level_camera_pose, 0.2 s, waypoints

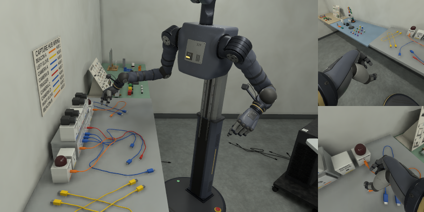R -338 684 1580, -22 86 -46, -69 19 69, 26, tips 15 16 124, 15 72 126, 6 44 74, -10 40 66, -21 39 60. L 345 536 987, -47 85 23, 44 0 90, 17, tips 15 -24 124, 15 -69 125, 6 -43 74, -10 -40 66, -22 -39 59. Base. Camera 776, 2 40 92, 100 -5 0
R416671645478586454431519569026t500500500i500500500m500500500r500500500l500500500 L586634497453585523544500590017t500500500i500500500m500500500r500500500l500500500 B500500500

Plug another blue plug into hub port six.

R417671644491585448418523552021t500501499i500495499m500499499 L586634497453585523544500590016i500501500r500501499
